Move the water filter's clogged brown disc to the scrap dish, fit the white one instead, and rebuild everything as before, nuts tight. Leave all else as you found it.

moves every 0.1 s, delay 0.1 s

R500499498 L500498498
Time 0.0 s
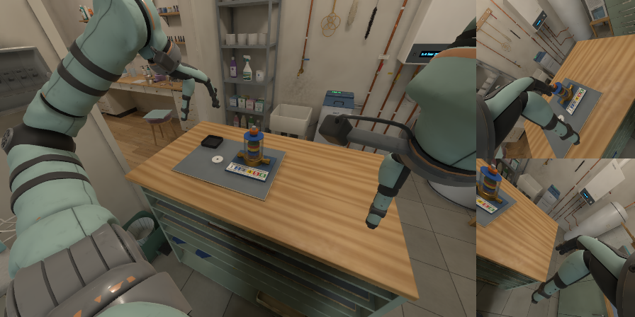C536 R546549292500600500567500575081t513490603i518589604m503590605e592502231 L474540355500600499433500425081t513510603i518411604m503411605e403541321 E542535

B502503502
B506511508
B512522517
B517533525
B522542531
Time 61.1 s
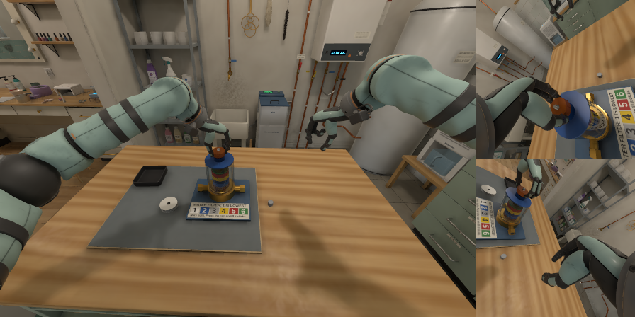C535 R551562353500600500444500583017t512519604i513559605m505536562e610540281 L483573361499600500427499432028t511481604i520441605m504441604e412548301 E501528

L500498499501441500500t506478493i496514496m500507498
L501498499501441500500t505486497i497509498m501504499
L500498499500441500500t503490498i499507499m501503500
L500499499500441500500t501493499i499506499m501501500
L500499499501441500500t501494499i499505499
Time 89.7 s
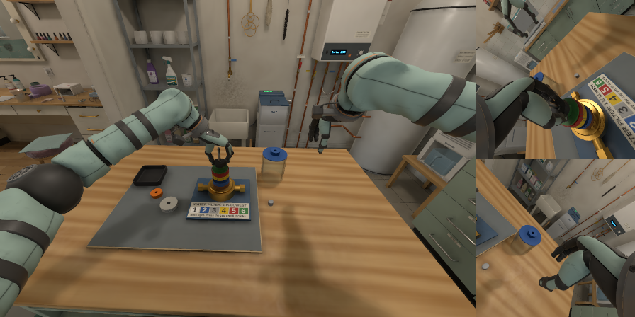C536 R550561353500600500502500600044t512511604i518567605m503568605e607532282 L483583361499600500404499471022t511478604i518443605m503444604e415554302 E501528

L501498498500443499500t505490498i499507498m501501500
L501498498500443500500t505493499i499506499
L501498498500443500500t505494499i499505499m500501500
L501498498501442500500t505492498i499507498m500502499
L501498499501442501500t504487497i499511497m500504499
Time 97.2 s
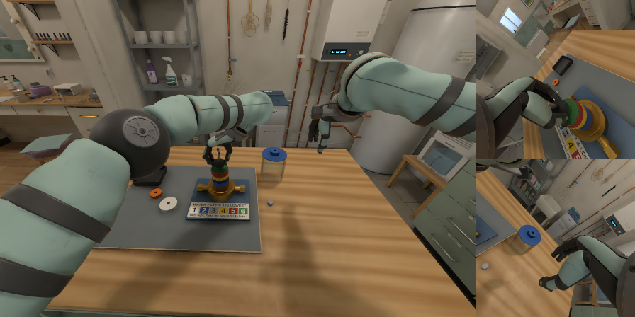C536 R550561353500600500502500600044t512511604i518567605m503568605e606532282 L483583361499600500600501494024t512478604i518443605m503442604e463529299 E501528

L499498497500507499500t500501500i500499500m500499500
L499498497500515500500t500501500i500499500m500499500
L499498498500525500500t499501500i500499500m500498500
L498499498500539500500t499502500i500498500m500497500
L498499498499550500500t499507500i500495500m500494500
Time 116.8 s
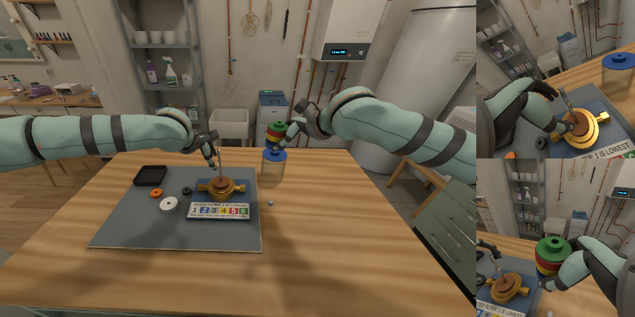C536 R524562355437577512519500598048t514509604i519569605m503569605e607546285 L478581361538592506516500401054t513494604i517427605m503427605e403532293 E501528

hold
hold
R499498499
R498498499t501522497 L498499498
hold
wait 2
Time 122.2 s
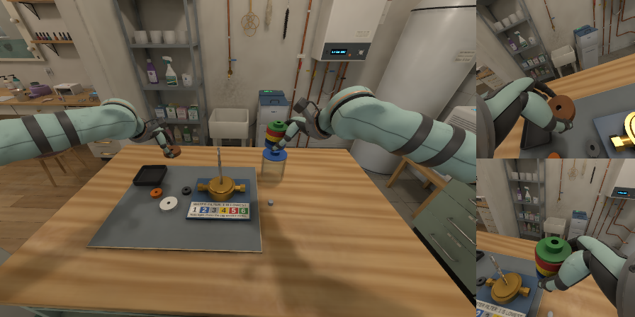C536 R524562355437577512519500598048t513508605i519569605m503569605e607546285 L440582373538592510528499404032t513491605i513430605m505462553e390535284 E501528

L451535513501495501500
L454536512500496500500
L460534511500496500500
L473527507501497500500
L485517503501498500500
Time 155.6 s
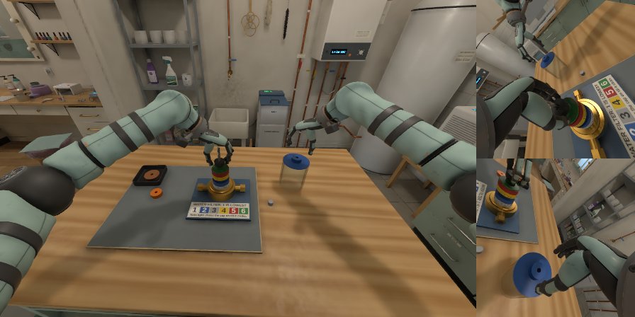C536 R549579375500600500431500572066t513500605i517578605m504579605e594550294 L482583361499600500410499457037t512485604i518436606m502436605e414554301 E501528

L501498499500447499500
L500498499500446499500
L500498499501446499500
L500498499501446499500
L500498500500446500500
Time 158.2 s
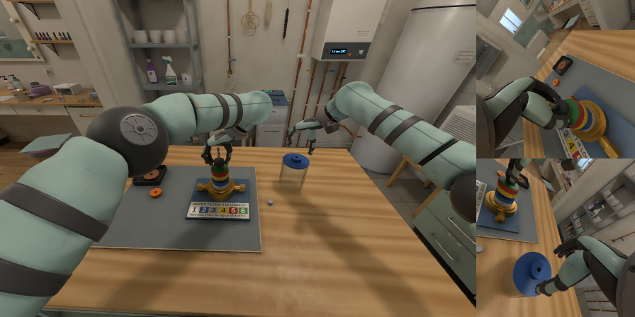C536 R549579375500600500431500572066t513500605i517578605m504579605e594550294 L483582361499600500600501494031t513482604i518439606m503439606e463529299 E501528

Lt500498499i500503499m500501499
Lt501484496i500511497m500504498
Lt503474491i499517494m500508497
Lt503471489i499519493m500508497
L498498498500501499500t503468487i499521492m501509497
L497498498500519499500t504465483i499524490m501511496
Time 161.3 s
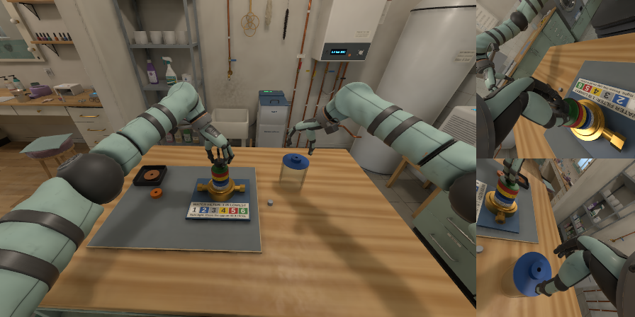C535 R549579376500600500431500572066t513500605i517578605m504579605e594550294 L482583361500600500406500534027t514481605i519442606m504441605e435551306 E501528

L499499498500462500500t500502500i499498500m500498500
L499498498501450499500t500506500i499494500m500493500
L499498498501446499500m500495500
L500499497500446499500t499504500i499497500m500497500
L501499498500447499500t499501500
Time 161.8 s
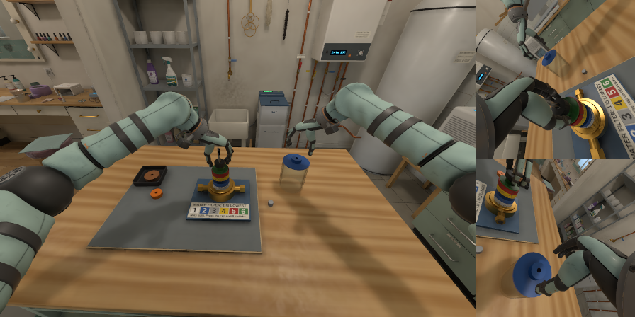C535 R549579375500600500431500572066t513500605i517578605m504579605e594550294 L483583361498600500412499453038t513486605i518435606m504435605e414554301 E501528

L501498499501447499500
L500498499501446499500
L501498499501446499500
L501498499500446499500
L500498499500446500500
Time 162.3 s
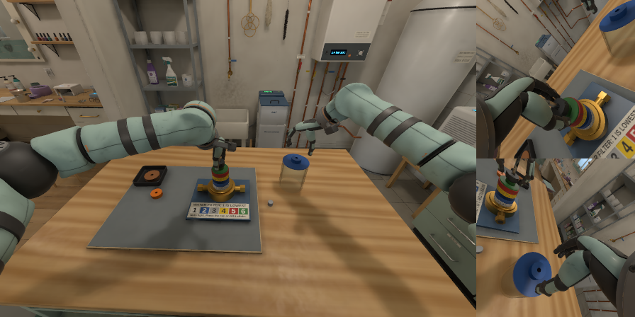C535 R549579376500600500431500572066t513500605i517578605m504579605e594550294 L483584361500600500494500400039t513486605i518435606m504435605e414542301 E501528

L500498499500446501500
L500498499500446501500
L499498499500446501500
L499498499500447501500
L499498498500453500500
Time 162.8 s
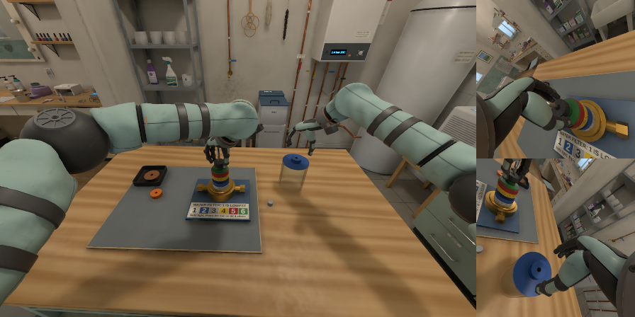C535 R549580376500600500431500572066t513500605i517578605m504579605e594550294 L482584361500600500582500443039t513486605i518435606m504435605e439531303 E501528

L499500497500458501500e558501490
L499498497500469500500e551500489
L501494499501486499500
hold
L497498498
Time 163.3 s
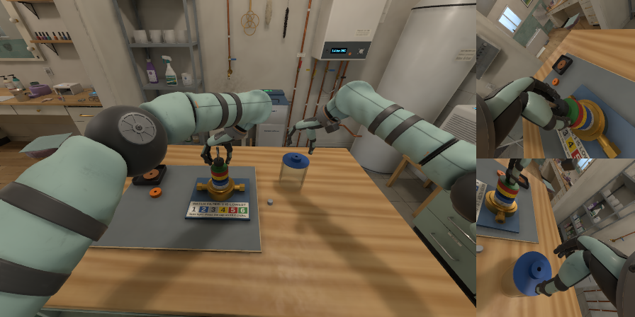C536 R548579375500600500431500572066t513500605i517578605m504579605e593550294 L482582361500600500600500495039t513486605i518435606m504435605e462528299 E501528

hold
Lt500494500i500507500m500505500
hold
Lt500494500i500507500m500505500
Lt500497500i500503500
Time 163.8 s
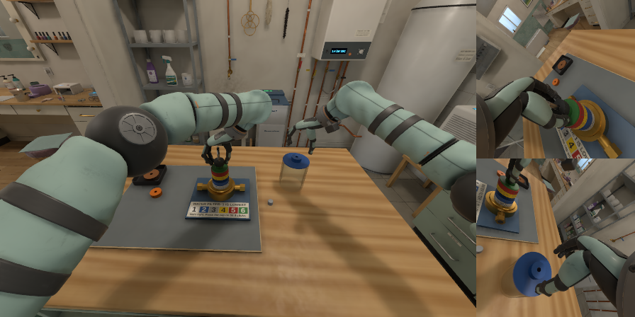C536 R549579375500600500431500572066t513500605i517578605m504579605e594550294 L483582361500600499600500494029t513482605i518441606m504439605e463528299 E501528

Lt501482495i499513496m500506498
Lt504466485i499524490m500511495
L498499498500513500500t505460479i499528487m500513494
L498499498500536500500t505464482i499526489m500511496
L497499498500552500500t504465483i499525489m501509497
L497498498500557499500t504470487i497522491m501507498
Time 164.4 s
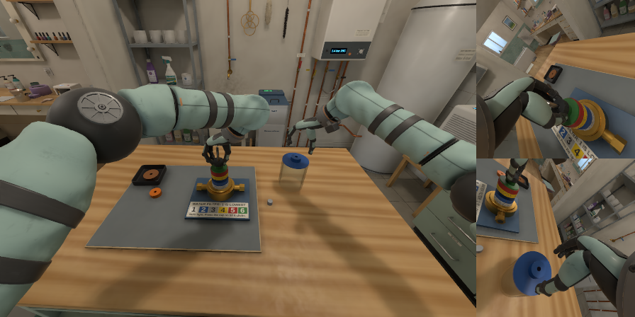C536 R548579375500600500431500572066t513500605i517578605m504579605e593550294 L482583361499600499592500460022t511478604i521444605m503444604e455523299 E501528

L498498499500558499500t505477491i495517494m500504499
L499499499500558499500t505484495i496512496m500501500
L499498498500558499500t503489497i499509497m500499500e445519499
L499498498500557499500t502492498i498507498m501498500
L499499498500558500500t501493498
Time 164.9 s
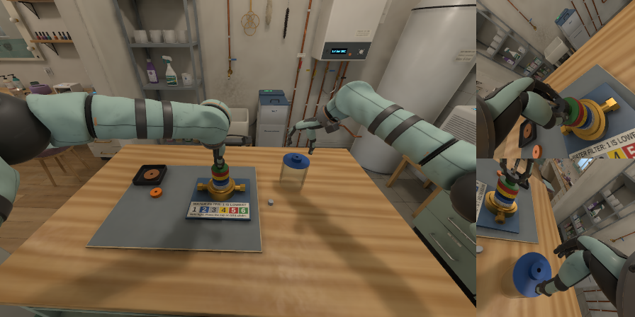C536 R549579375500600500431500572066t513500605i517578605m504579605e594550294 L483583360500600500506500400024t513478604i518441605m503443604e424524299 E501528

L499499498500558500500t501488497i499513497m501502500
L499498499499557499500t502478493i499520494m500507498
L499498499499557499500t504465484i499529488m500512496
L499498498500557499500t505460478i499533485m501514495
L499499498500558499500t505461479
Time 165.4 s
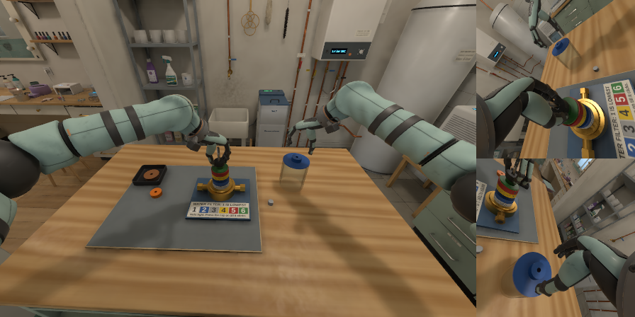C536 R549579375500600500431500572066t513500605i517578605m504579605e594550294 L482583360499600500414499448022t513477604i518442605m503443604e410540298 E501528

L499498498500555499500t505466483i498528488m501512496
L500497498500549500500t504472488i498524491m500509497e556511514
L500497498500543500500t503479493i498520494m500507498e568505511
L499499497500527500500t502486496i499515496m501504499
L499499497500510501500t500492498i500511497m501502499
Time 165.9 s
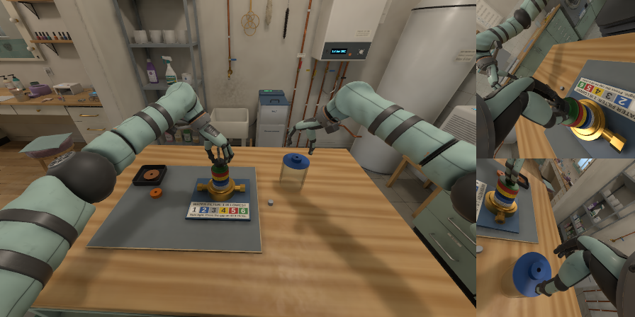C536 R549579375500600500431500572066t513500605i517578605m504579605e594550293 L482583361501600499407502537023t514478604i517442606m503443605e432550305 E501528

Lt500495499i500508498m501500500
Lt499496499i500507499
Lt500497499i500505499
L498499497501498500500t500499500i500502500
L499499497501495500500t501500500i499500500m500500499
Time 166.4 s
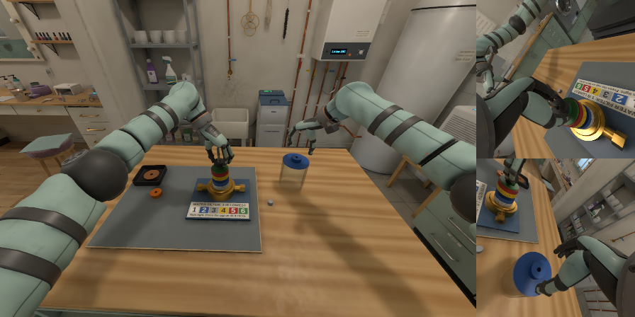C536 R549579375500600500431500572066t513500605i517578605m504579605e594550294 L482583361500600500408500540025t513480604i518441606m504442605e438549306 E501528

L498499497500488500500t500501500i500499500m500499500e487512499
L498499498500480500500t501501500i500498500m500498500
L498498498500466500500t501502500i500497500m500497500
L499498498500453500500t500505500i500495499m500495500
L499498498501448499500t500505500m500495500
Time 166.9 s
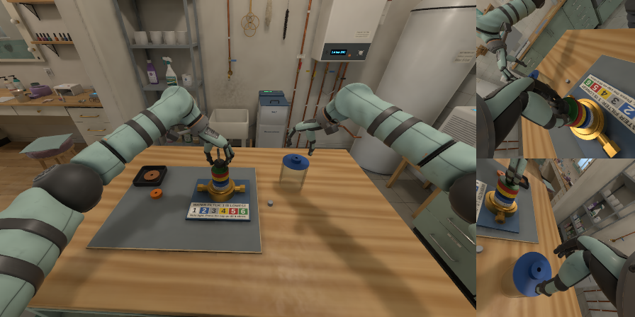C536 R549580375500600500431500572066t513500605i517578605m504579605e594550294 L482583361499600500400499498031t513482605i518438606m504440605e424555304 E501528

L500498498501447499500
L501498498501446499500
L501498498500446499500
L501498499500447499500
L501498500500447499500
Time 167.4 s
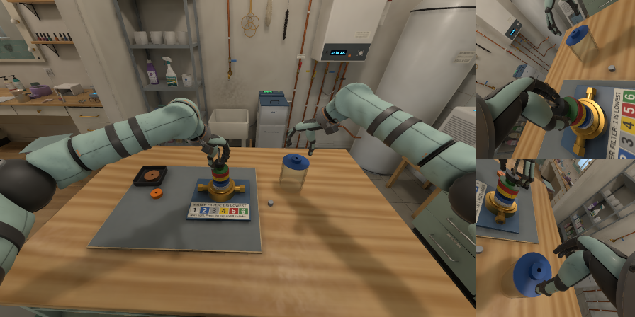C535 R549579376500600500431500572066t513500605i517578605m504579605e594550294 L482584361499600499449499414039t513486605i518435605m504435605e410550299 E501528

L501498499501446500500
L500498499501445500500
L499498500500446500500
L499498499500446501500e553475505
L500498499500446501500
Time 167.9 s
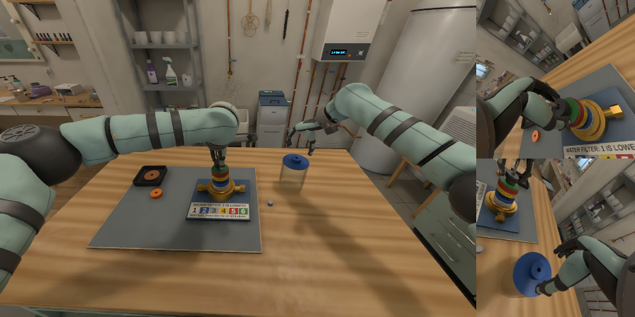C535 R549579376500600500431500572066t513500605i517578605m504579605e594550294 L482584361501600499547499412039t513486605i518435605m504435605e425537303 E501528

L500497499500446501500
L499497498500451501500
L499499497499457501500e556500491
L499499497500465500500e554501489
L500495499501481500500
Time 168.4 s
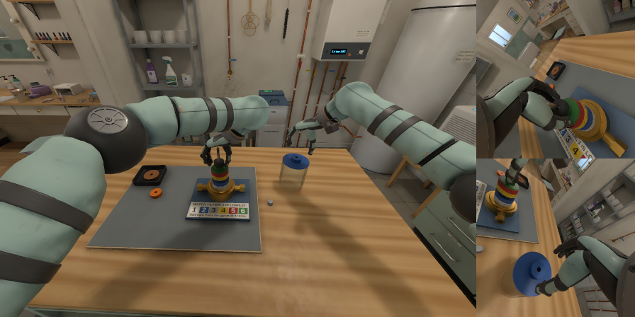C536 R549579375500600500431500572066t513500605i517578605m504579605e594550294 L482584361499600499599500484039t513486605i518435605m504435605e455529301 E501528

L500495499501495500500
hold
L497499498
hold
hold
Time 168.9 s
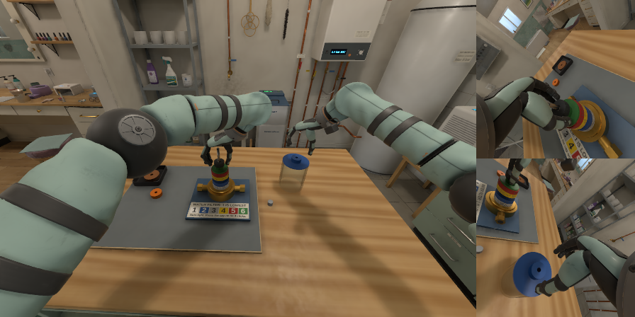C536 R549579375500600500431500572066t513500605i517578605m504579605e594550294 L482583361500600500600500494039t513486605i518435605m504435605e463529299 E501528

hold
hold
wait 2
Lt500495500i500503500m500504500
Lt500494500i500505500m500505500
hold
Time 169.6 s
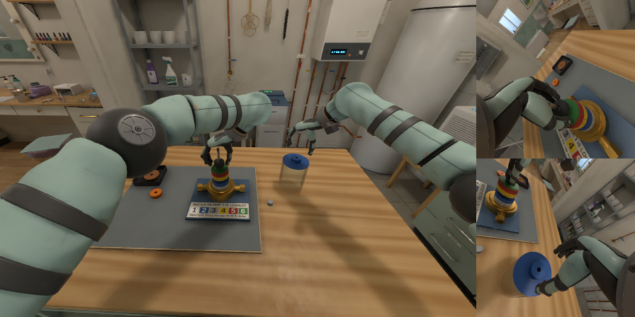C536 R549579375500600500431500572066t513500605i517578605m504579605e594550294 L482583361500600500600500494037t513486605i518435605m504436605e462529299 E501528

Lt499495500i500504500m500505500
L498498497t499501500i500504500m500504500
Lt500498499i500501500m499500500
Lt501484496i500508498m500503499
Lt503468488i499518494m500508497
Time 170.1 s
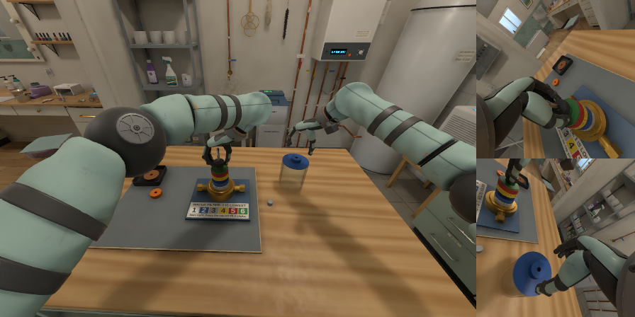C536 R549579375500600500431500572066t513500605i517578605m504579605e593550294 L482583361500600500600500494028t513483605i518441605m503442605e462529299 E501528

Lt505457477i499527488m501513494
Lt505457475i499528487m501513494
L497498498500507500500t505457475i499530486m501515494e497496499
L497498498500528500500t504459477i499528487
L497498498500548500500t502464483i499524491m500512496
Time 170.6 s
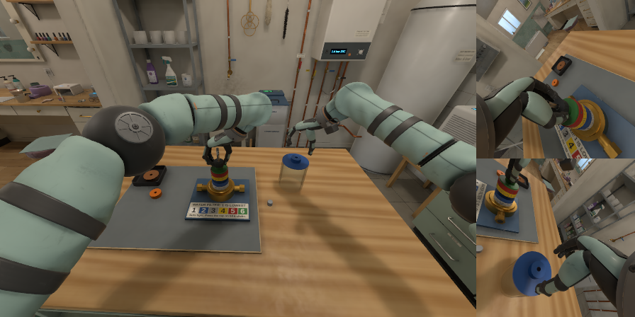C536 R548579375500600500431500572066t513500605i517578605m504579605e593550294 L482583361500600500599500490022t514478604i518443605m504444604e461527299 E501528

L497499498500557499500t501470488i499519494m500509497
L498499498499558499500t500477492i500514496m500507498
L498499497499558499500t498485496i501510498m501504499
L498499498500558499500t497489497i499507498m501502499
L499499498500558500500t497492498i499505498
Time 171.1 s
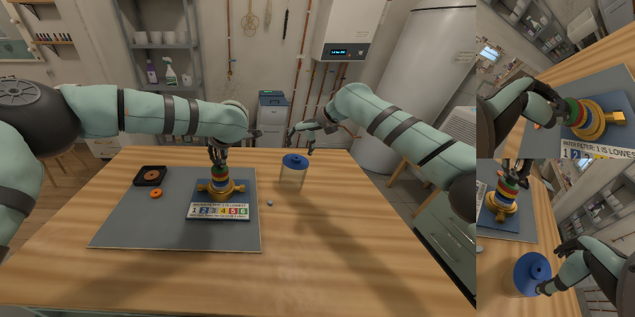C535 R548579375500600500431500572066t513500605i517578605m504579605e593550294 L483583361500600499544499410023t515479604i518442605m503443605e432522300 E501528

L499499497500558500500t497493499i500505499
L498499498500558499500t498489498i500508498m500504499
L498499498500558499500t500479494i499515496m500508498
L498499498500558500500t502468486i499523491m500513495
L499499499500558500500t503468486i499524491m501514495
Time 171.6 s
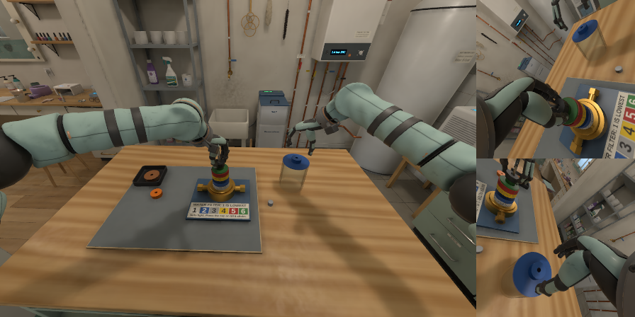C536 R549579375500600500431500572066t513500605i517578605m504579605e594550294 L483583360499600499441499419024t513478604i518441605m503442605e410536298 E501528

L499499499500558499500t502471487i499522492m501513495
L499499499499556499500t502473489i498520493m501512496
L499498499499552499500t501476491i498516495m500509497
L500497499500547500500t501481493i498513496m500508497e567508513
L500498498501532500500t501485495i498511497m500506498
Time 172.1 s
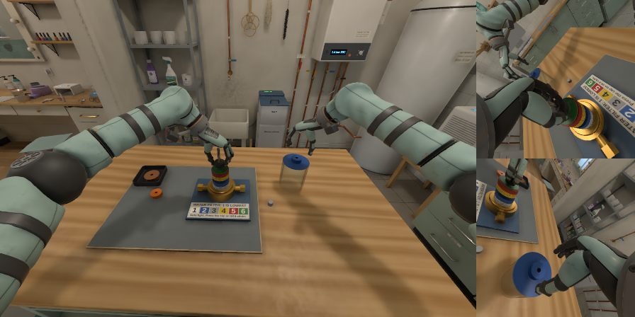C536 R549579375500600500431500572066t513500605i517578605m504579605e594550294 L482583361500600500401500512023t513477604i519443605m503442605e424549304 E501528

L500499497500514500500t499489497i498509498m501505499
Lm501505499
Lt500485496i499510497m501506498
Lt500486496i499509497m500505498
L499499498500498501500t500494499i500504499m500502499
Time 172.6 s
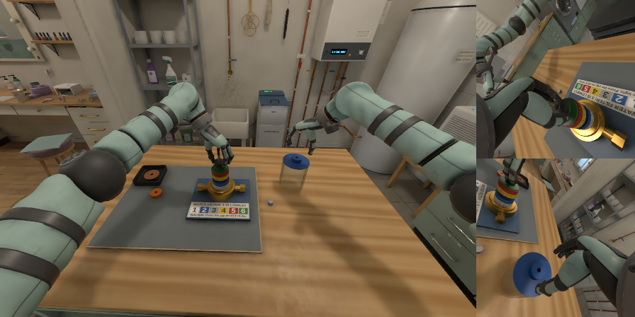C536 R549579375500600500431500572066t513500605i517578605m504579605e594550294 L482583361501600500409501541024t513479604i518442605m504443605e437549306 E501528

L499499498500496500500t500501500i500499500m500499500
L499499498500490500500t500501500i500499500m500499500e488510498
L499498498501482500500t500502500i500498500m500498500
L499498498501469500500t500502500i500498500m500498500
L499498498500455500500t500503500i500496500m500496500
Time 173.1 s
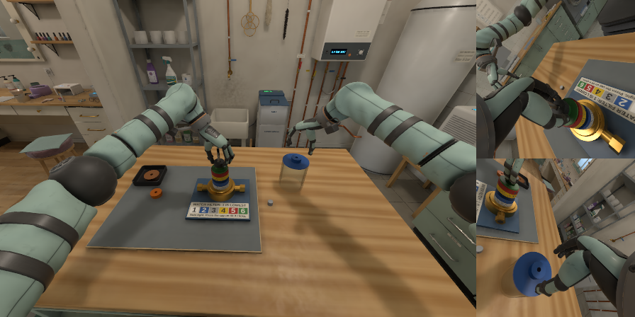C536 R549579375500600500431500572066t513500605i517578605m504579605e594550294 L482583361500600500403500526028t513481605i518440605m503441605e430553305 E501528

L499498498500448499500t500505500i500494500m500495500
L499498498501446499500i500496500e468497489
L500498498501446499500i500499500
L501499498500447499500t500501500
L501499499500447499500
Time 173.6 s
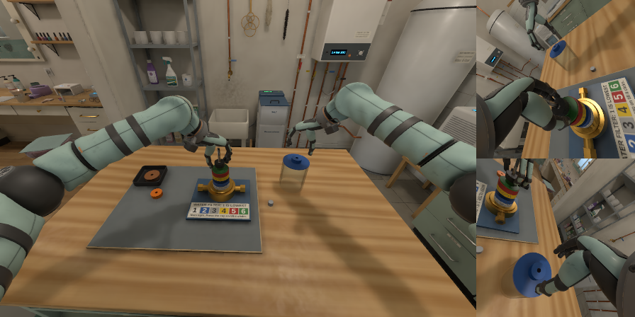C535 R549579375500600500431500572066t513500605i517578605m504579605e594550294 L482583361499600500423499436038t513486605i518435605m503435605e410552300 E501528

L501498500501446499500
L501498499501446499500
L500498499500446500500
L500498499500446500500
L500498499500446501500e552474505
